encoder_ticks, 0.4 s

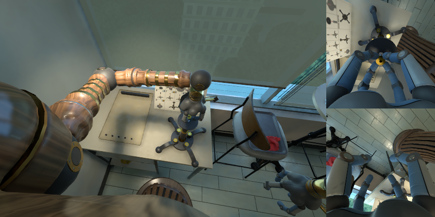R joints 107 88 -129 134 59 -65 -55, 304 -500 1128, 0 0 -100, 0 100 0, 80, tips 0 -50 179, 50 0 179, 0 50 179, -50 0 179. L joints 31 64 -92 119 66 -101 157, 514 3 1229, 0 1 -100, -33 -95 -1, 24, tips 0 22 178, 22 0 178, 0 -22 178, -22 0 179. Torso joints 670. Base. Camera 103 18 1902, 52 17 -84, 31 -95 0
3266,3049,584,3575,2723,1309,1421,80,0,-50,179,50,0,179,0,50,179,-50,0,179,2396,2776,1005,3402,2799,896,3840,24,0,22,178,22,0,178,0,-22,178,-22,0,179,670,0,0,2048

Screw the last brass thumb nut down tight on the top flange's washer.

3266,3049,584,3575,2724,1309,1420,79,0,-50,179,50,0,179,0,50,179,-50,0,179,2398,2773,1001,3401,2793,899,3837,9,1,14,173,12,-2,173,-1,-12,173,-9,0,172,670,0,0,2048
